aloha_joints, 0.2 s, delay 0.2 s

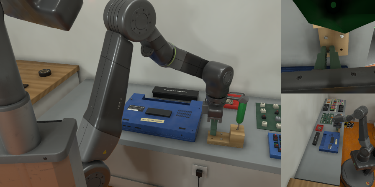R joints 52 33 87 0 60 54, 302 -422 848, 0 0 -100, -96 28 0, 7. Torso joints 326. Base. Camera -486 -192 1438, 88 3 -47, 0 -100 -5
[0.915, 0.577, 1.511, 0.001, 1.051, 0.936, 0.06, 0.326, 0.000, 0.000, 0.000]

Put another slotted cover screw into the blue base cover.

[0.910, 0.547, 1.491, 0.001, 1.104, 0.941, 0.06, 0.326, 0.000, 0.000, 0.000]
